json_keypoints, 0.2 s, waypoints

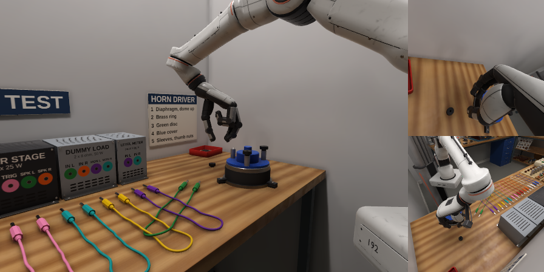R 397 -550 922, -1 1 -100, -100 -10 1, 31, tips 21 40 176, 34 93 178, 9 93 178, -14 57 94, -30 56 84. Base. Camera 422 260 1038, 4 -99 -14, -100 -4 0
{"arm": {"points": [398.5, -551.2, 1042.4, 422.4, -547.2, 922.1, 371.3, -552.1, 922.8], "thumb": [20.7, 40.3, 176.3], "index": [33.6, 93.1, 177.8], "middle": [9.2, 92.7, 177.7], "ring": [-13.9, 56.8, 93.8], "little": [-30.3, 55.7, 84.1]}, "base": [0.0, 0.0, 0.000]}

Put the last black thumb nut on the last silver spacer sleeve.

{"arm": {"points": [420.0, -564.0, 1003.7, 444.7, -560.5, 883.6, 394.0, -565.5, 883.8], "thumb": [20.4, 40.3, 176.5], "index": [33.6, 93.1, 177.7], "middle": [8.7, 92.5, 177.6], "ring": [-13.9, 57.0, 93.4], "little": [-30.4, 56.2, 83.6]}, "base": [0.0, 0.1, 0.000]}
